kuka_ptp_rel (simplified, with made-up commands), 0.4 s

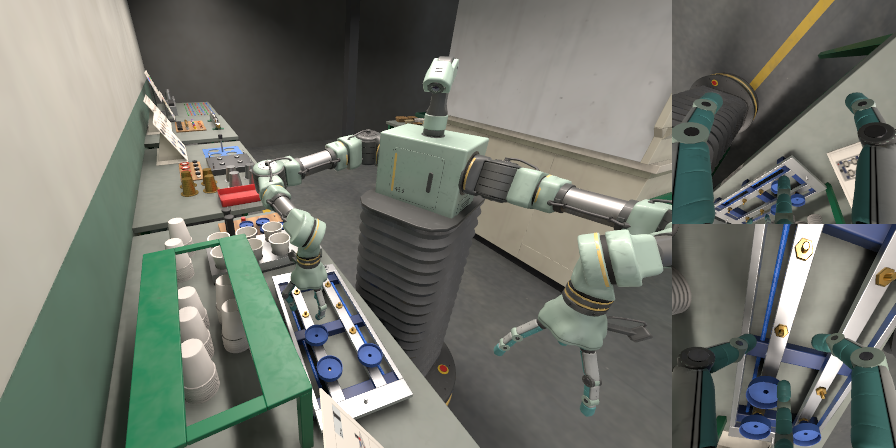R joints 84 22 -96 97 -128 99 88, 496 -60 89, -1 -1 -100, -73 68 0, 71, tips 0 -44 147, 38 22 146, -37 21 146. L joints 108 81 -102 112 -124 116 44, 392 461 214, -1 -1 -100, 62 78 -1, 142, tips 0 82 147, 71 -41 147, -71 -41 147. Torso joints 388. Base. Camera 934 399 708, -66 -56 -49, -66 75 2

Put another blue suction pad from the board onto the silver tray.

R: PTP_REL {A1 -0.34, A2 -1.91, A3 -0.35, A4 -4.39, A5 0.90, A6 -0.25, A7 -2.38}
R: GRIP(71.0)
L: PTP_REL {A1 -1.43, A2 -1.65, A3 -0.62, A4 -3.93, A5 0.94, A6 -1.86, A7 -1.37}
SET_base({forward -41.1, left -24.3, turn_left -0.24})
